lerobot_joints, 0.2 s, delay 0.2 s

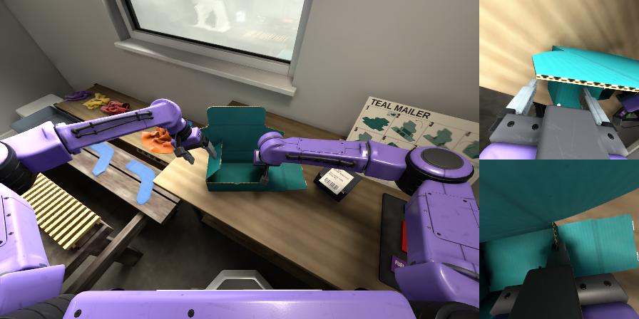R joints 90 35 76 104 -93 -82 100, 547 -98 61, 39 0 -92, -2 -100 0, 2. L joints 104 45 68 95 -44 -76 62, 531 138 127, -1 -34 -94, -2 -94 34, 85. Torso joints 726. Base. Head 0 52. Camera 124 0 635, 62 0 -79, 0 -100 0
{"right_j1.pos": 90.0, "right_j2.pos": 35.3, "right_j3.pos": 75.7, "right_j4.pos": 103.9, "right_j5.pos": -92.9, "right_j6.pos": -82.1, "right_j7.pos": 100.5, "right_grip.pos": 2, "left_j1.pos": 104.4, "left_j2.pos": 44.8, "left_j3.pos": 68.4, "left_j4.pos": 95.0, "left_j5.pos": -43.8, "left_j6.pos": -75.7, "left_j7.pos": 62.2, "left_grip.pos": 91, "t1.pos": 726.0, "forward.pos": 0.0, "left.pos": 0.0, "turn_left.pos": 0.0, "pan.pos": -0.1, "tilt.pos": 52.0}

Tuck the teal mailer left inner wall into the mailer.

{"right_j1.pos": 89.4, "right_j2.pos": 34.7, "right_j3.pos": 75.7, "right_j4.pos": 102.6, "right_j5.pos": -92.2, "right_j6.pos": -81.7, "right_j7.pos": 99.1, "right_grip.pos": 0, "left_j1.pos": 103.0, "left_j2.pos": 34.1, "left_j3.pos": 63.8, "left_j4.pos": 91.6, "left_j5.pos": -49.4, "left_j6.pos": -72.3, "left_j7.pos": 68.1, "left_grip.pos": 85, "t1.pos": 725.6, "forward.pos": 0.0, "left.pos": 0.0, "turn_left.pos": 0.0, "pan.pos": 0.0, "tilt.pos": 52.0}
